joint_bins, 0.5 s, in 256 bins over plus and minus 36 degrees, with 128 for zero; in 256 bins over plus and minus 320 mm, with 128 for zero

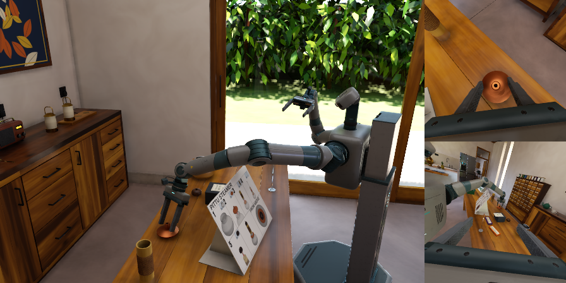R joints 56 41 1 125 -59 84 -11, 433 -166 376, 5 96 -26, 99 -2 12, 128. L joints -54 120 17 59 101 -57 -107, 584 851 45, 8 43 -90, 98 -17 0, 70. Torso joints 526. Base. Camera -321 1744 890, 55 -76 -34, -81 -59 -1

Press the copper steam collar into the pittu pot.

128 128 128 128 128 128 128 255 127 128 129 127 129 128 127 61 128 128 128 128
